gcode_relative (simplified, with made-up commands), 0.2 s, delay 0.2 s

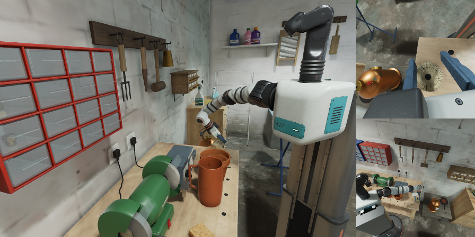R -14 -573 92, -64 22 -73, 32 95 0, 55. Camera 688 414 612, -35 -89 -30, -93 37 -4

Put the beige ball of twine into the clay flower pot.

G91 G1 X19.8 Y-12.7 Z3.4 A-0.3 B-0.9 C4.7 S96.0
